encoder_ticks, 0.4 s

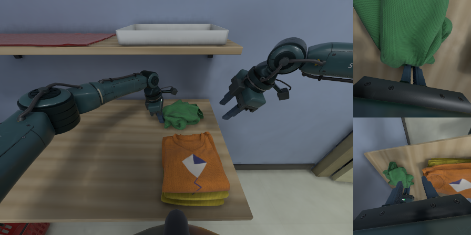R joints 121 52 -113 109 -76 59 -39, 493 -164 945, 33 34 -88, -94 1 -35, 49. L joints 90 11 -99 48 101 -74 -54, 624 70 795, 8 -16 -98, -100 0 -8, 7. Torso joints 263. Base. Head 0 38. Camera 115 0 1204, 79 0 -62, 0 -100 0
3429,2640,767,3292,1189,2716,1607,49,3067,2168,925,2590,3193,1203,1429,7,263,0,0,2048,2047,2480

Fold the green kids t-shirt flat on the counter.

3428,2639,767,3290,1190,2716,1606,49,3062,2160,926,2571,3193,1203,1418,4,263,0,0,2048,2047,2479
